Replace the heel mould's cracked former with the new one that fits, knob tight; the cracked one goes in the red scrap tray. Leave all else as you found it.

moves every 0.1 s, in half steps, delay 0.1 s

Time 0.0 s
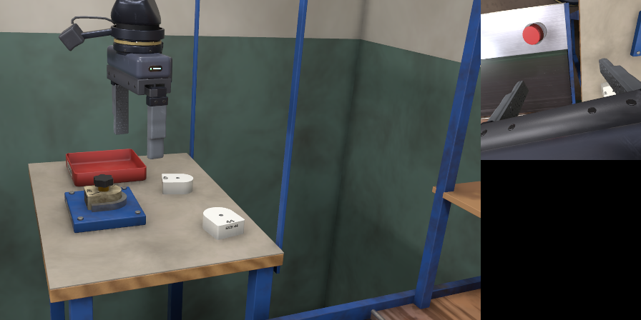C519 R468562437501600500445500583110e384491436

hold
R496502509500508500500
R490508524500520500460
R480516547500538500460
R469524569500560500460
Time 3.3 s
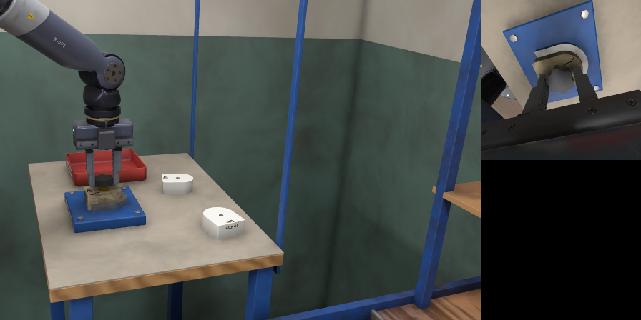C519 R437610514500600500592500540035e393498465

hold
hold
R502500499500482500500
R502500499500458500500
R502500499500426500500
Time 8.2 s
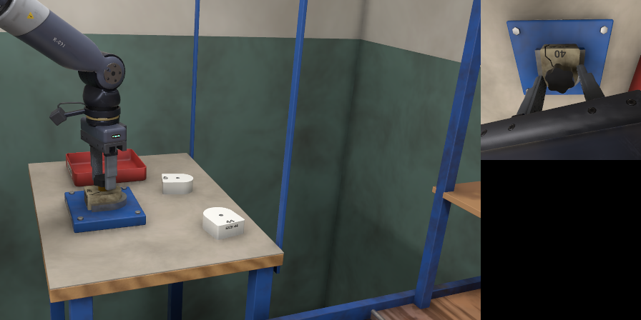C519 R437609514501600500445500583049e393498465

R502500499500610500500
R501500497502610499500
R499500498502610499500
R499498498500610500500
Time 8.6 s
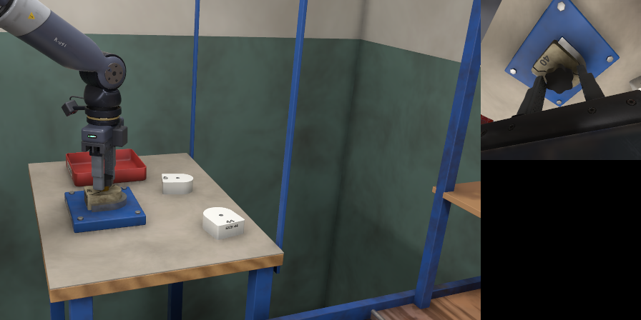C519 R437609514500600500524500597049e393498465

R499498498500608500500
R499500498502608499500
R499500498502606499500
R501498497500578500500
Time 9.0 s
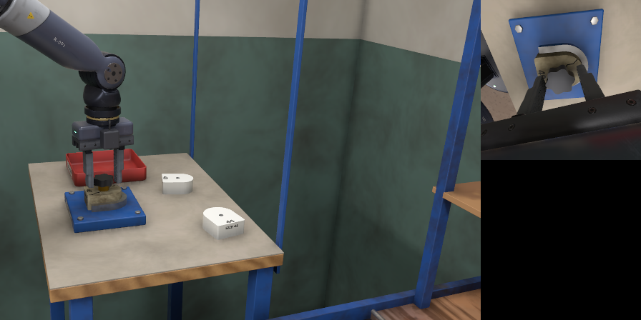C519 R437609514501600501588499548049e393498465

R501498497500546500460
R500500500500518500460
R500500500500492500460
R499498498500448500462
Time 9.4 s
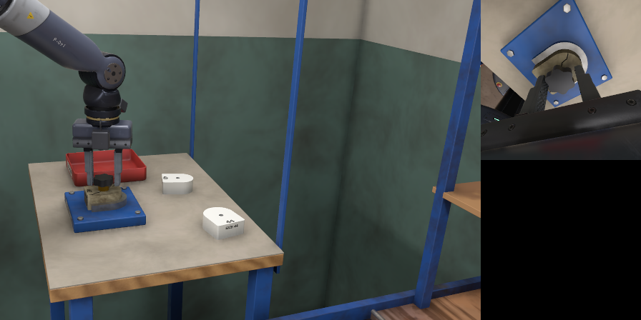C519 R437609514500600500599499511038e393498465

R502498499500406500500
R502498499500386500500
R502498499500384500500
R502498499500384500500
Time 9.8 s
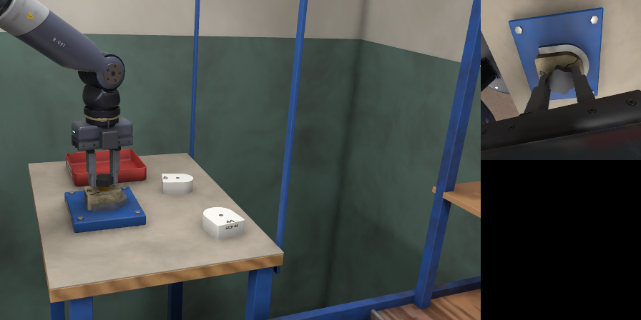C519 R437609514500600500577500564034e393498465

R502498499500384500500
R503498501500384500500
R503498501500384500500
R503498501500382500500
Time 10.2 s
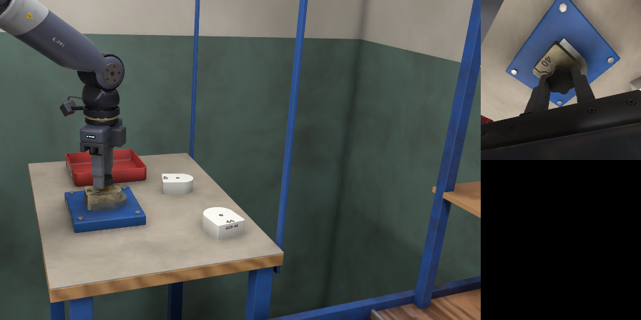C519 R436609513501600500502500600034e393498465

R503498501500384500500
R503498501500382500500
R504498503498380501500
R504498503498382501500
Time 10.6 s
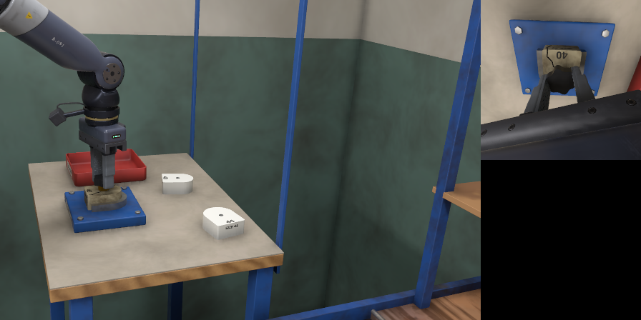C519 R437609513501600501425500566034e393498465

R502498504500384500500
R502498504500384500500
R502498504500384500500
R501498502500382500500
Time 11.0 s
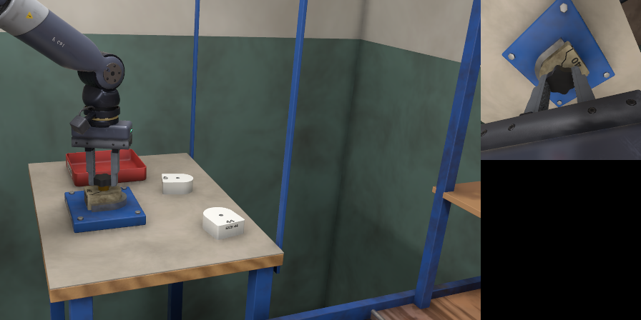C519 R437609513501600500401501486034e393498465

R501498502498382501500
R501498502498382501500
R499498503498384501500
R499498503498382501500
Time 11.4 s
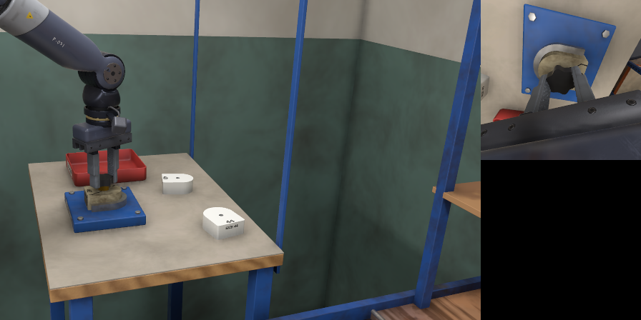C519 R437609513501600501447501415034e393498465

R498498501498384501500
R498498501497382499500
R500498500497390499500
R500498500497430499500
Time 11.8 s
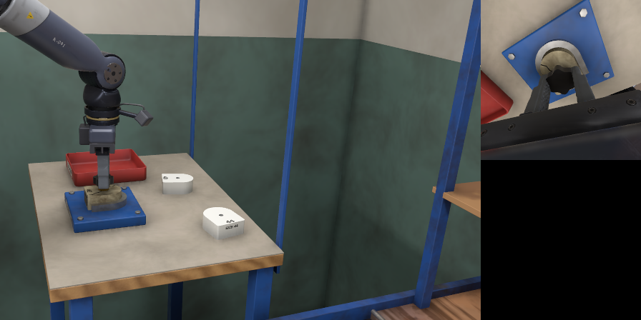C519 R437609514500600501531501405034e393498465

hold
hold
hold
R500498500499516498515
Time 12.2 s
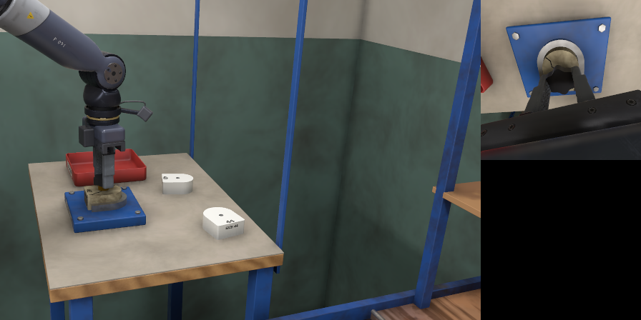C519 R437609514500600501558501418034e393498465

R500498500499538498500
R499498498497570499500
R499500498500596500500
R499500498500606500500
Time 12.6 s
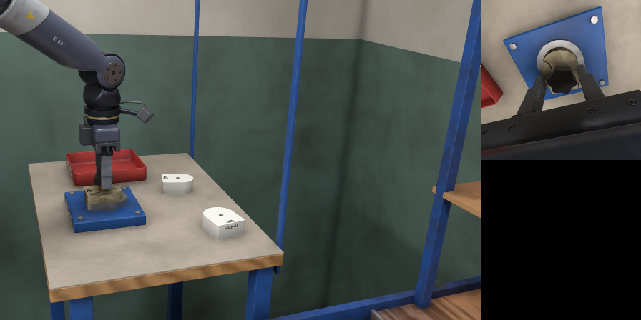C519 R437609514500600500531500405049e393498465

R499498498500610500500
R499498498500608500500
R501500497500610500500
R501500497500610500500
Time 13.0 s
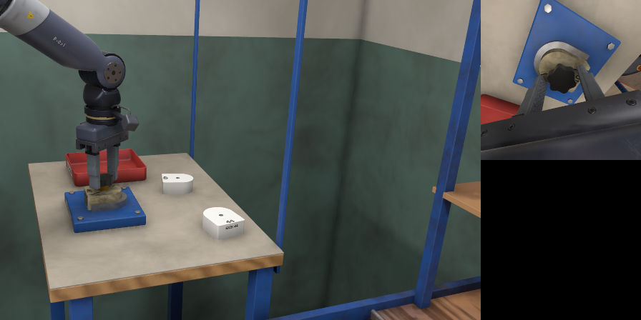C519 R437609514500600500453500412049e393498465

R500500500499610498500
R500498500499610498500
R499498498502610499500
R501498497502610499500
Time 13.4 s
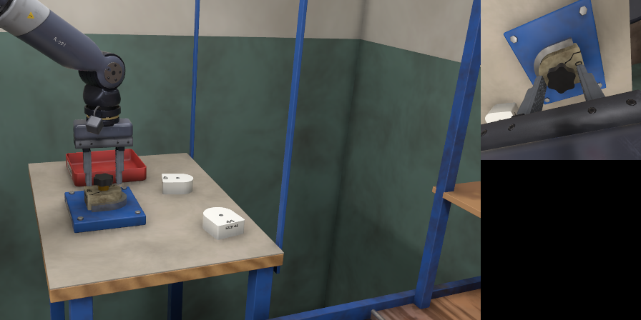C519 R437609514501600500403501475049e393498465

R499500498500610500500
R499500498500610500500
R499498498502610499500
R499498498502610499500
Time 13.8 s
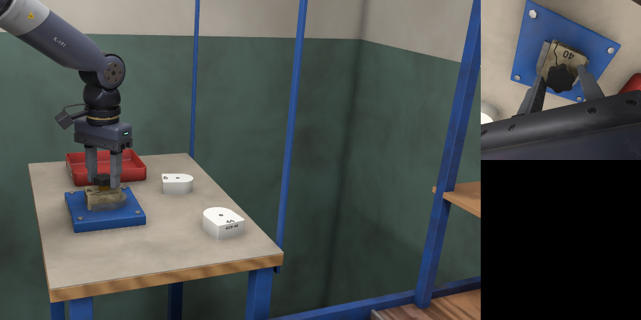C519 R437609514501600500416501555049e393498465

R499500498500610500500
R499500498500608500500
R502498499502610499500
R502498499502610499500
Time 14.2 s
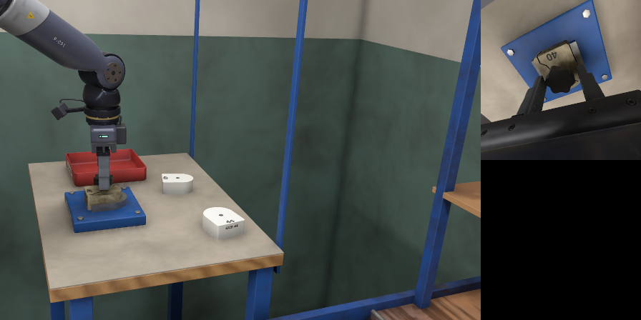C519 R437609514501600500483500599049e393498465

R499500498500610500500
R499500498500610500500
R499498498502610499500
R499498498502610499500
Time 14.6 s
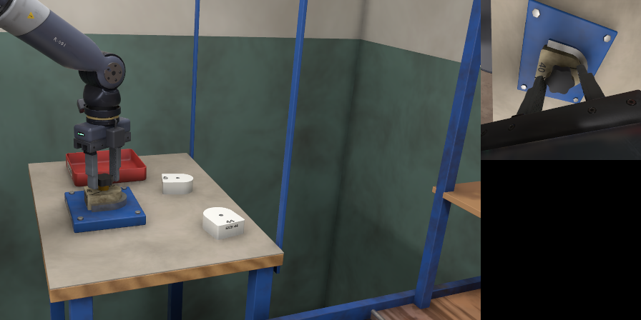C519 R437609514501600500562500579049e393498465

R499498498500606500500
R499500498500576500500
R501500497500546500460
R501498497500518500460
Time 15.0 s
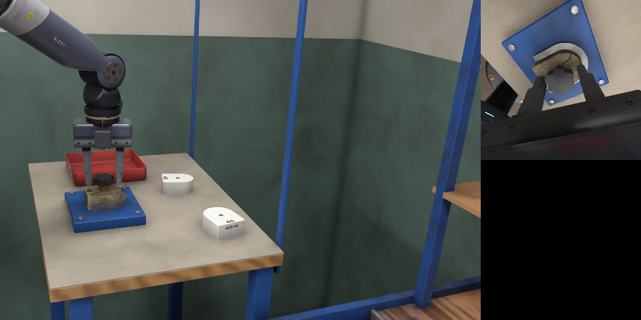C519 R437609514500600500598500518049e393498465

R500498500500494500460
R500498500502448499464
R501498502502406499500
R501498502500388500500
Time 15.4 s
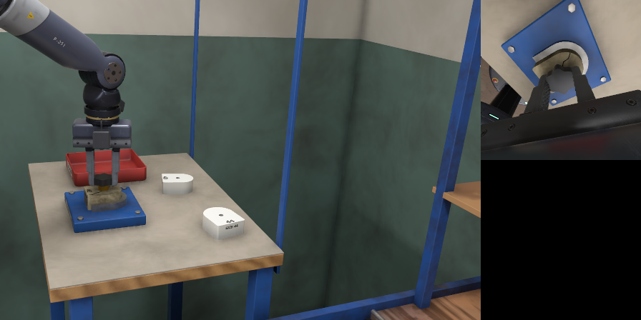C519 R437609513500600500597500525034e393498465

R501498502500384500500
R501498502500382500500
R500498500501384502500
R500498500501384502500
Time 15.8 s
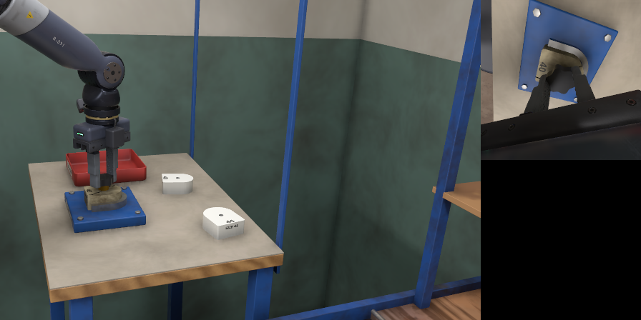C519 R437609513501600500544500590034e393498465

R501498502500384500500
R501498502500384500500
R501498502500384500500
R501498502498384501500
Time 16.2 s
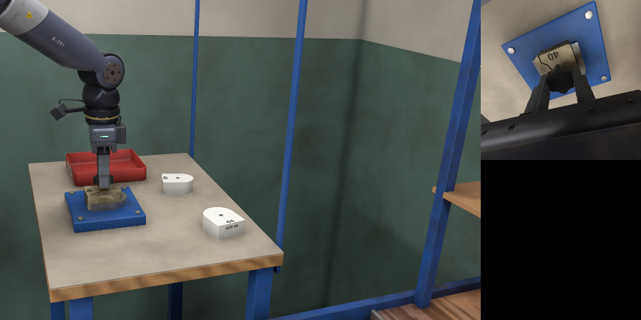C519 R437609513501600500460500591034e392498465

R501498502498386501500
R501498502500384500500
R501498502500382500500
R501498502500382500500
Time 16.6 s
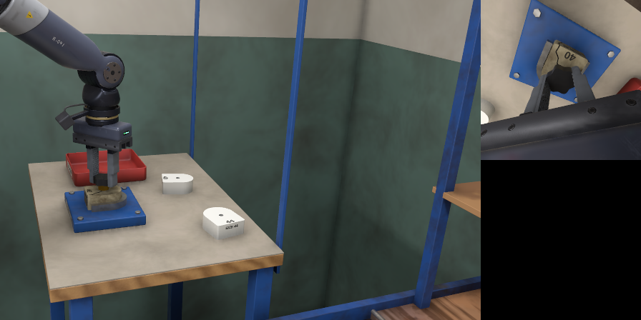C519 R437609513501600500404501529034e392498465

R501498502498382501500
R501498502498384501500
R501498502498384501500
R501498502498384501500
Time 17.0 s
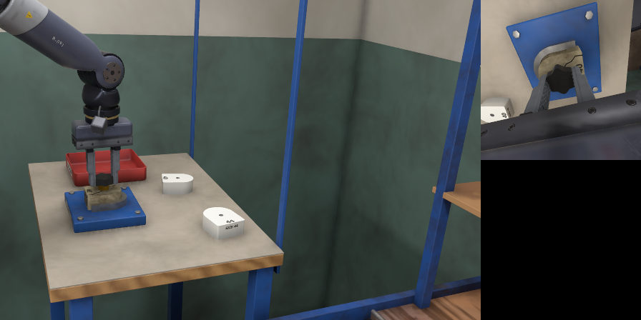C519 R437609513501600501416501445034e392497465

R501498502498384501500
R500498500498382501500
R500498500498382501500
R500498500497384499500
